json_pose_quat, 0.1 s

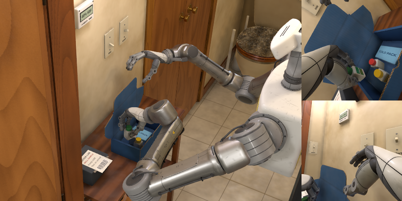R 677 -133 269, 19 83 -53, 70 26 66, 68, tips 12 9 134, 25 93 135, 7 93 135, -12 93 131. L 611 50 123, 30 23 -93, -89 43 -18, 26, tips 15 -30 134, 25 -72 135, 6 -73 135, -11 -68 131. Base. Camera -69 1306 1426, 33 -71 -62, -88 -46 5
{"right": {"position": [0.677, -0.133, 0.269], "rotation": [0.109, -0.382, -0.786, -0.474], "gripper": 0.068, "thumb": [0.012, 0.009, 0.134], "index": [0.025, 0.093, 0.135], "middle": [0.007, 0.093, 0.135], "ring": [-0.012, 0.093, 0.131]}, "left": {"position": [0.611, 0.050, 0.123], "rotation": [0.191, -0.534, 0.823, 0.016], "gripper": 0.026, "thumb": [0.015, -0.030, 0.134], "index": [0.025, -0.072, 0.135], "middle": [0.006, -0.073, 0.135], "ring": [-0.011, -0.068, 0.131]}, "base": [0.000, 0.000, 0.000]}

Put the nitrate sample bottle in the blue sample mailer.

{"right": {"position": [0.676, -0.133, 0.269]}, "left": {"position": [0.615, 0.045, 0.112], "rotation": [0.193, -0.551, 0.811, 0.024], "gripper": 0.012, "thumb": [0.015, -0.040, 0.132], "index": [0.024, -0.066, 0.133], "middle": [0.006, -0.070, 0.134]}, "base": [0.000, 0.000, -0.001]}
